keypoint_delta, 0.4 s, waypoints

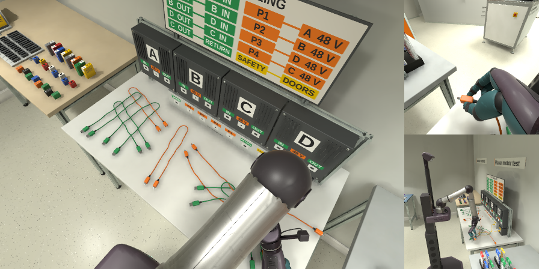R 303 878 48, 56 81 -15, -27 0 -96, 2, tips 15 35 124, 17 58 126, 7 45 62, -10 42 56, -22 42 51. Base. Camera 1760, 2 83 56, 100 -3 0

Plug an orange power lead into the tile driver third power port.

R418491489497501496500501505t504526489i503475488m500500500r500500500l501500500 B500500500
